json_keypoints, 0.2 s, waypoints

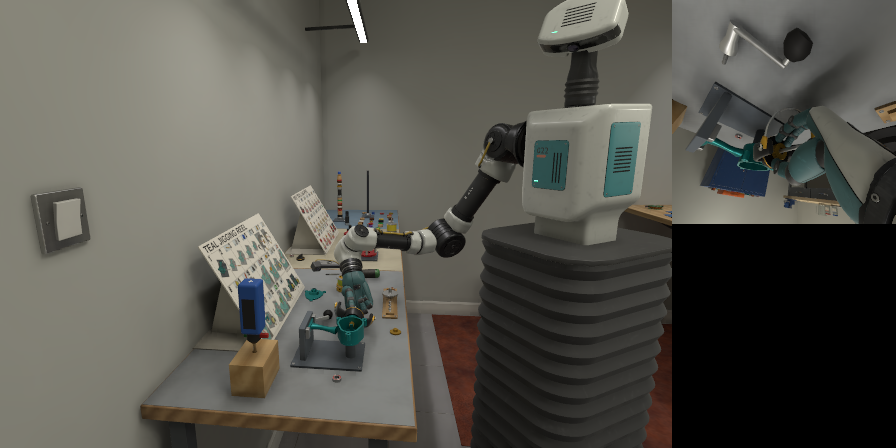R 474 -202 870, 38 93 -2, -18 5 -98, 25, tips 14 27 124, 24 66 125, 6 67 125, -10 42 57, -22 42 51. Base. Camera 852 628 1300, -37 -91 -21, -92 38 -2
{"arm": {"points": [428.5, -312.8, 872.2, 478.1, -203.0, 891.6, 469.9, -200.6, 847.6], "thumb": [14.5, 26.9, 123.9], "index": [24.2, 66.2, 125.4], "middle": [6.5, 67.1, 124.8], "ring": [-9.9, 41.6, 56.7], "little": [-21.8, 41.6, 51.0]}, "base": [0.0, 0.0, 0.000]}

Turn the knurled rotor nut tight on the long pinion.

{"arm": {"points": [423.7, -310.1, 881.9, 466.6, -196.1, 892.5, 479.3, -206.4, 848.7], "thumb": [14.5, 25.9, 124.0], "index": [24.2, 66.3, 125.4], "middle": [6.5, 67.7, 124.8], "ring": [-9.9, 41.6, 57.8], "little": [-21.1, 40.8, 51.6]}, "base": [0.0, -0.1, 0.000]}
